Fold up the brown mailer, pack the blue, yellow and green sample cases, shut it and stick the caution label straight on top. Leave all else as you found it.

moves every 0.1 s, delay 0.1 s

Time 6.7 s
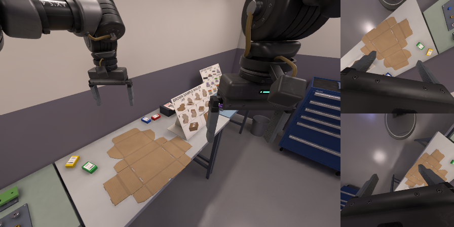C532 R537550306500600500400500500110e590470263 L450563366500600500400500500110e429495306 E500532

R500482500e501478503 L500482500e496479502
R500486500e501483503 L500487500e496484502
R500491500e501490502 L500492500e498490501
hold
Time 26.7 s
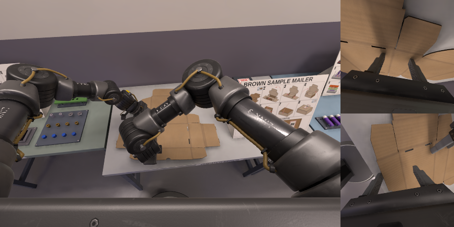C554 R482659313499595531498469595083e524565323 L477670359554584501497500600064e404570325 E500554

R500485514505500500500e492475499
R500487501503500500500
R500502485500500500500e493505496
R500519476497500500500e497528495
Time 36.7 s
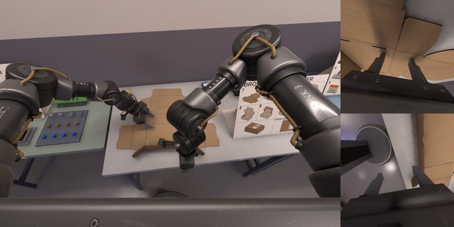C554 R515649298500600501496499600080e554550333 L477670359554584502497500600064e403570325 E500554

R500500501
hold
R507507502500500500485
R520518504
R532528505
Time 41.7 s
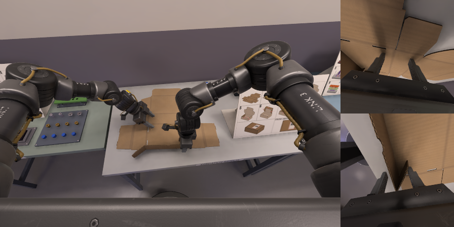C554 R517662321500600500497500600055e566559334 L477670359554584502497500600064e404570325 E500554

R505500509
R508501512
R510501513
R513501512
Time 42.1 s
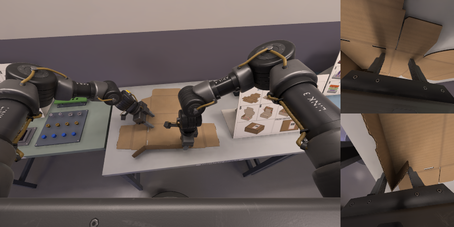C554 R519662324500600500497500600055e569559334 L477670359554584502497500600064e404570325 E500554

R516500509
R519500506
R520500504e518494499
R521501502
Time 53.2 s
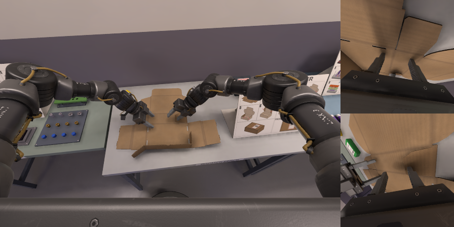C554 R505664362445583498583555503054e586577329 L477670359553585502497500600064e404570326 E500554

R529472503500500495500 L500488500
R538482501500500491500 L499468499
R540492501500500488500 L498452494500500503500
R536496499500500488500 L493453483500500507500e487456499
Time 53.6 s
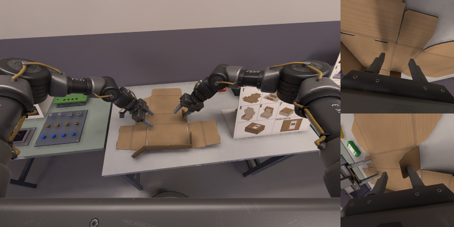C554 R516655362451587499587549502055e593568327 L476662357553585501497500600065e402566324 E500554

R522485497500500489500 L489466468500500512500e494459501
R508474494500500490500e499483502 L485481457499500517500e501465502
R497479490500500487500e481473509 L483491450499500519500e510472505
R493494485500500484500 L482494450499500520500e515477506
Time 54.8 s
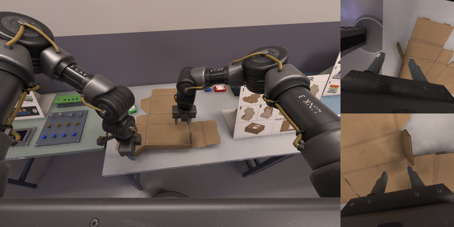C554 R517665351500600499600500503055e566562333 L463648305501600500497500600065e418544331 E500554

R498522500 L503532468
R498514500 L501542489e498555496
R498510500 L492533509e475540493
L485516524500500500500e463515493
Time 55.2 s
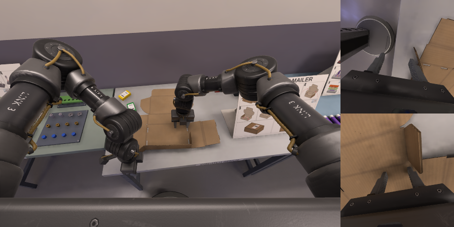C554 R516671352500600500600500503055e563569333 L464660295500600500497500600065e425558333 E500554

L482503534
L486500535
L493500536
L501500536
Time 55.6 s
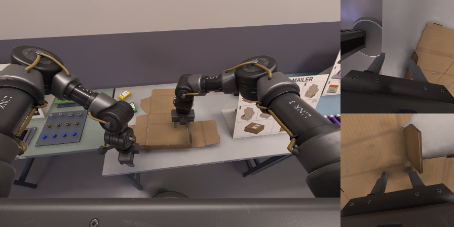C554 R517671352500600500600500503055e563568333 L458662307500600500497500600065e412561330 E500554

L511501534
L519501531
L526500525
L530500519e529496507
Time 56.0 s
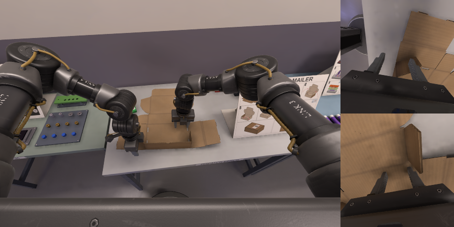C554 R517671352500600500600500503055e563568333 L463662318500600500497500600065e412559330 E500554

L533500510
L534501504
L532501501
L526501500
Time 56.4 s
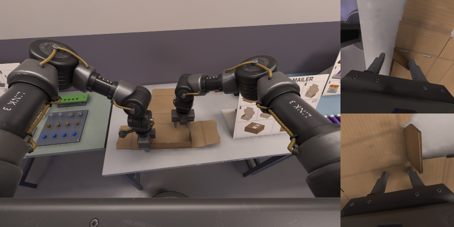C554 R517671352500600500600500503055e563568333 L475661322500600500497500600065e424558333 E500554

L516500500
hold
hold
hold
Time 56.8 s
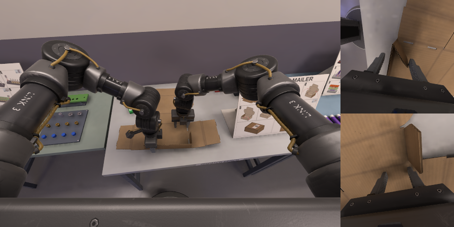C554 R516671352500600500600500503055e563568333 L481661321500600500497500600065e431559333 E500554

hold
hold
L498502503
hold
L498502503
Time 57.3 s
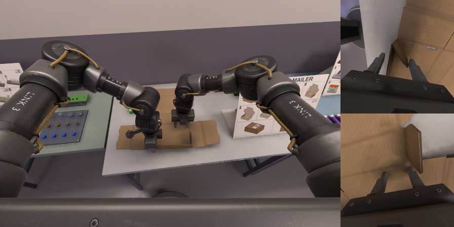C554 R517671352500600500600500503055e563568333 L481661321500600500497500600066e431559333 E500554

hold
hold
L499501500499500500460
L499501499499500500460
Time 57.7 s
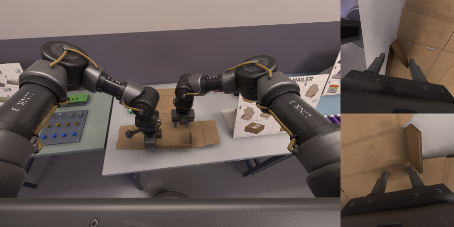C554 R517671352500600500600500503055e563568333 L481662322500600500497500600066e431559333 E500554

L499502497500500500460
L499502496500500500462
hold
hold
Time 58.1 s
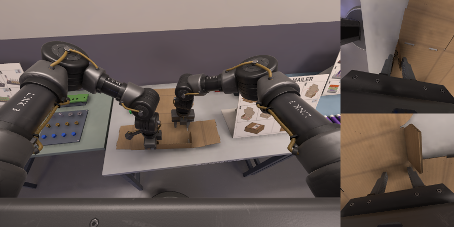C554 R517671352500600500600500503055e563568333 L481662320500600500497500600018e431560333 E500554

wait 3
L500501502500500500540
L500501502500500500540
L500501502500500500540
L500501502499500500536
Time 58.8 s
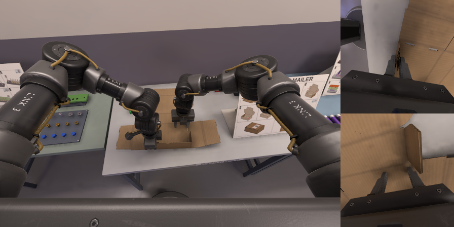C554 R517671352500600500600500503055e563568333 L481662320500600500497500600019e431560333 E500554

hold
hold
L499501501500500500500
hold
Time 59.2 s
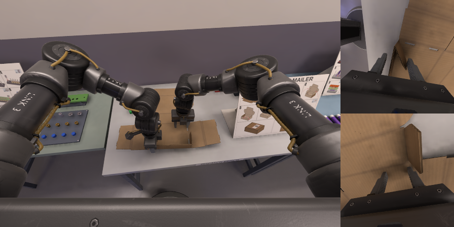C554 R517671352500600500600500503055e563568333 L481662320500600500497500600055e431560333 E500554

L498501503
L496501505500499500500
L493501509
L491501512
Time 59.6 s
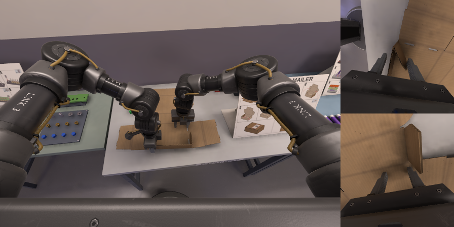C554 R516671352500600500600500503055e563568333 L480662320500600500497500600055e430559333 E500554

L489501513
L486501511
L483501508
L481501506
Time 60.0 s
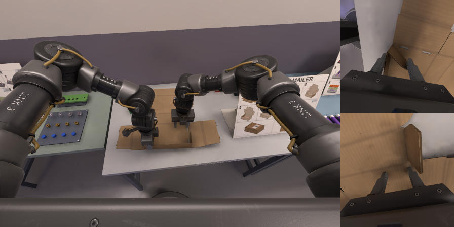C554 R516671352500600500600500503055e563568333 L476662324500600500496500600056e426559333 E500554

L479501504e481494498
L479501502
L479491502500502500500
L478473505499505500500
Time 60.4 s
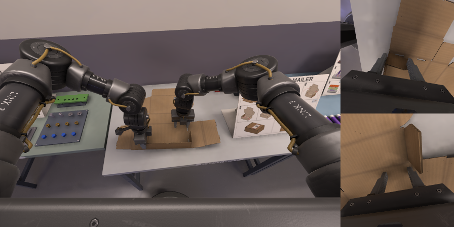C554 R517671352500600500600500502055e563568333 L469662325500600500496500600055e419557332 E500554

L479467509499512500500
L481478510500522500500
L484492510500529500500
L485499510500531500500e491490497
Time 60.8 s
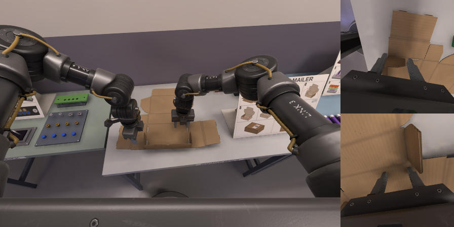C554 R517671352500600500600500502055e563568333 L461652327500600500512500599055e410548330 E500554

L485501510499531500500e492491497
L485502509500532500500e492493497
L486502509500532500500e489499496
L486501510500532500500e486504495
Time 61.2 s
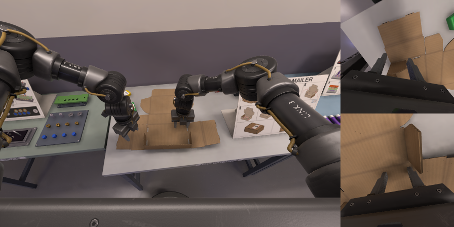C554 R516672352500600500600500502055e563569333 L455652330500600500551500586055e406546329 E500554

L485503510500531500500e483507494
L484504510500531500500
L482509511501531499500
L480515512501531497500e475515490
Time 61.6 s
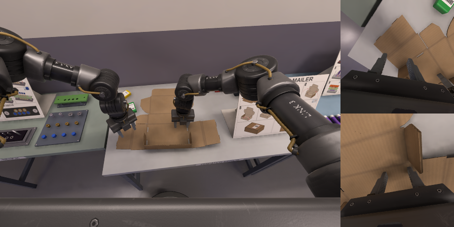C554 R517671352500600500600500502055e563568333 L450652333500600500582500557055e401547326 E500554

Re499507498 L476522513501531496500e470522486
L473528514501531495500e470525484
L477531512501526495500e477526486
L486533508501516497500e486527490
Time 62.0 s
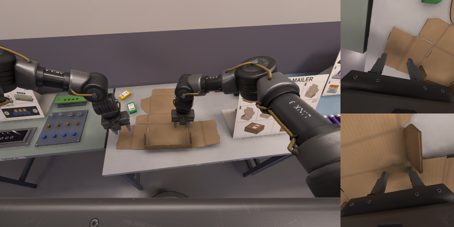C554 R517671352500600500600500502055e563569332 L441660337505600501598495519055e391554322 E500554

L495529505501507499500e496524495
L500522503e502516499
L502513502
L503508501
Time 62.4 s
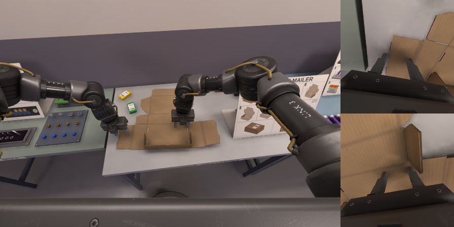C554 R517671352500600500600500502055e563569332 L437670339508600501600492504055e388563319 E500554

L506505502500500499500
L509505502
L511500502
L510493502
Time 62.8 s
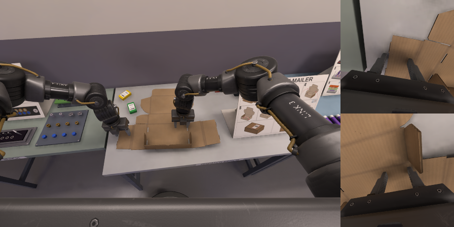C554 R517671352500600500600500502055e564569333 L438671339506600501600494504058e390563321 E500554

L503490502
L498491502
L496500501
L496510502
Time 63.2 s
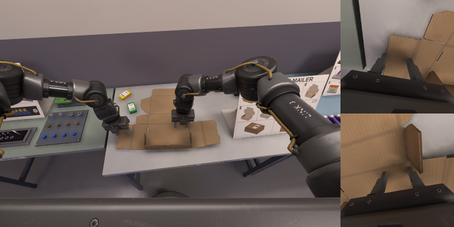C554 R517671352500600500600500502055e564569333 L439668339507600501600493504056e389562320 E500554

L498514501
L501510502
L504505502
L507505502
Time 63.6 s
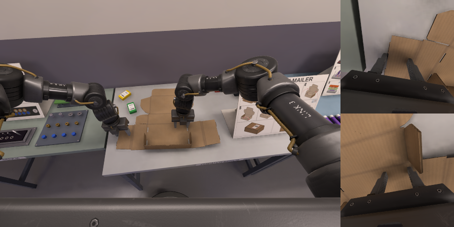C554 R517671352500600500600500503055e563569333 L438671339508600501600492504056e389564320 E500554

L508503502500500497500
L508499502500500492500
L506496501500500489500
L505492501500500488500
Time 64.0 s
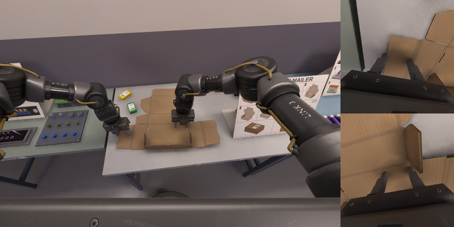C554 R517671352500600500600500502055e564569333 L439671339509600501600491504057e389564320 E500554

L505489501500500489500
L505487502500500490500
L506486502500501491500
L507484502500500492500
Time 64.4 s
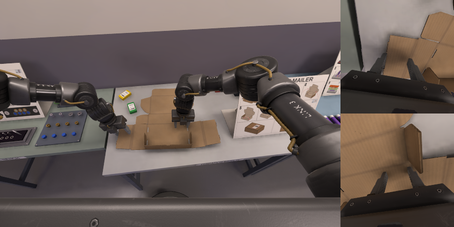C554 R517671352500600500600500503055e564569333 L440667339522598501598478504057e381563315 E500554

L508482502500500493500
L509480502500500495500
L510478502500500496500e496485499
L513476502500500496500
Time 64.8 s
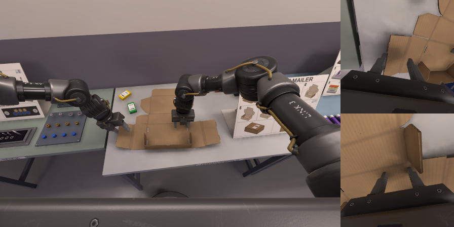C554 R517671352500600500600500503055e564569333 L441661339529596501596471504057e377560312 E500554

L516474502500500496500
L519473502500501496500
L522473503
L526473503500500498500
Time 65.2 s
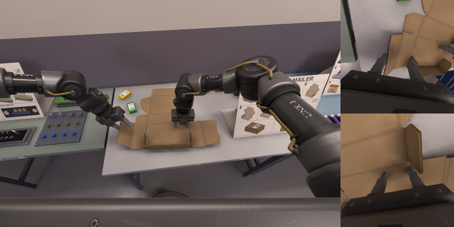C554 R517671352500600500600500503055e564568333 L446650339532595502594467504056e377553312 E500554

L526476503
L525481503
L517484502499500503500
L506485502499500508500
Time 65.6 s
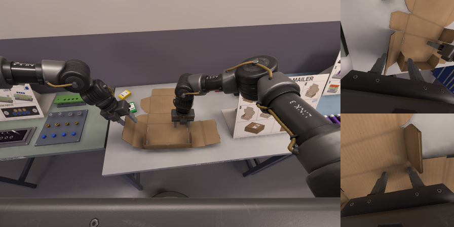C554 R516671352500600500600500503055e563568333 L455641339534594502594466504056e381549316 E500554

L499494512499500512500
L497513529499500513500
L499530544499500512500e545507524
L500538549499500511500e548514524
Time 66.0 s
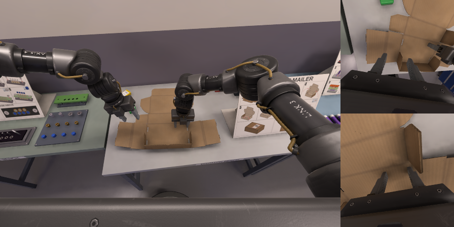C554 R517671352500600501600500503055e563568333 L456638344521598501598479504055e391544322 E500554

L500543541500500509500
L500550529500500506500
L500553517501500503500
L500550509
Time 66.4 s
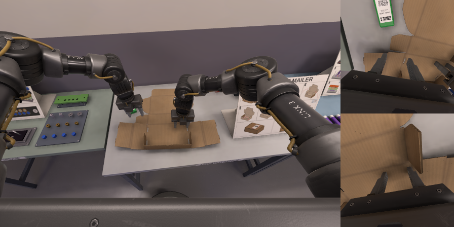C554 R516671352500600500600500503055e563569332 L456655358510600500599490504055e407553329 E500554

L500537504501500501500
L500520502
hold
hold
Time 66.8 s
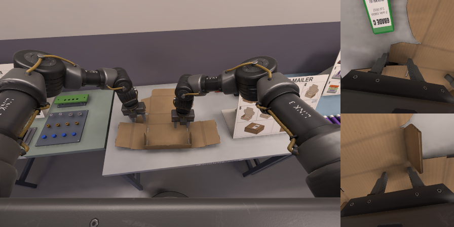C554 R517671352500600500600500503055e563569332 L457669360508600500600492504055e413563330 E500554

hold
L499501502
L498502501
L498506501
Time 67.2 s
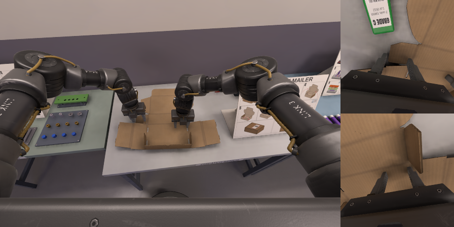C554 R516671352500600500600500503055e563569332 L457669361508600501600492504055e413563330 E500554

L500510501
L502510502
L505507502
L507505502
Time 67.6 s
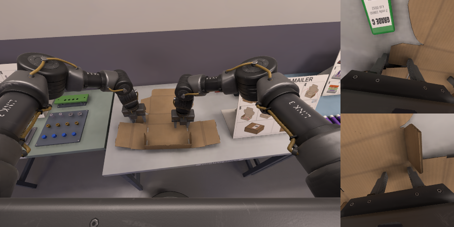C554 R517671352500600500600500503055e563569333 L457671361507600501600493504056e413565330 E500554

L510504502500500498500
L510502502500500494500
L507498502500500491500
L504494502500500487500
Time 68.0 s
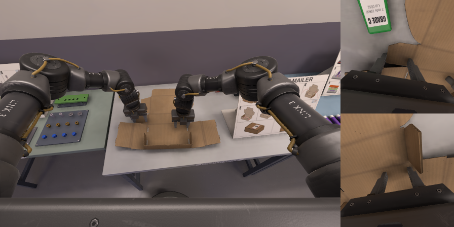C554 R517671352500600500600500503055e563569333 L458671361509600501599491504057e414565330 E500554

L504491502500500485500
L505489502500500486500
L506488502501501489500
L507487502500501492500
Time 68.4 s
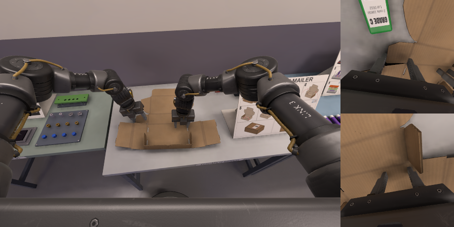C554 R517671352500600500600500503055e564569333 L459668361525597501597475504057e405565327 E500554

L509486502500500494500
L512486502500500495500e496491500
L515486502500500495500
L519486502500501495500
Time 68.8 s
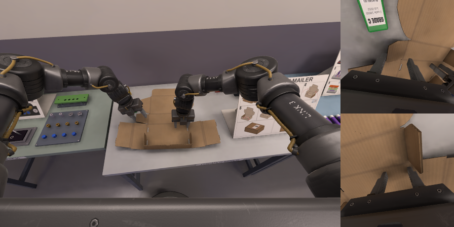C554 R517671352500600500600500503055e564569333 L460662361530595502595470504057e401562326 E500554

L523488502500500494500
L527490502500500492500
L529494502500501490500
L531499502500501488500
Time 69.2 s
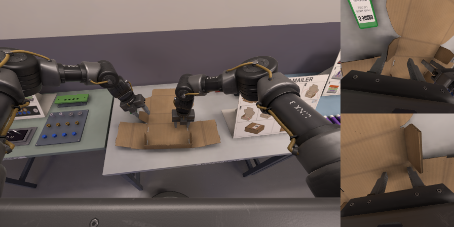C554 R517671353500600501600500502055e564569333 L466655362535594502594465504057e401559327 E500554

L531504502500501488500
L531510502500500488500
L529514502500500489500
L526517502500500491500
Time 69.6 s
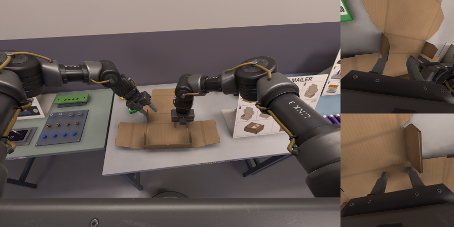C554 R516671353500600501600500503055e563569333 L477651362546589503588453503053e401560327 E500554

L526514503500500491500
L523510503500500493500
L518514502500500495500
L513519502
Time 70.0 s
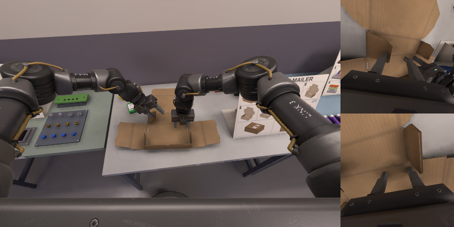C554 R516671352500600500600500503055e564569333 L486657362554584502584446504056e404568326 E500554

L511522502
L507519502
L504514502
L502507502
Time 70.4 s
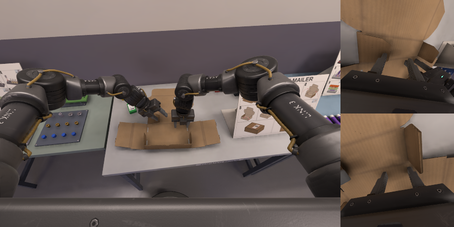C554 R516671352500600500600500503055e563569332 L490664362555583502583445503055e409574326 E500554

L499502502
L493489501
R499507499 L484475501500500501500e481477499
R498492500 L471472501500500504500e479470500
